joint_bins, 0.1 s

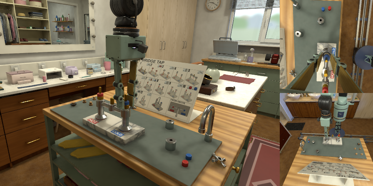R joints 17 44 98 0 38 79, 806 -236 1016, 1 0 -100, -99 11 -1, 37. Torso joints 233. Camera 323 -681 1257, 75 59 -30, 63 -78 4

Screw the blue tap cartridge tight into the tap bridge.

128 128 127 128 129 98 53 128
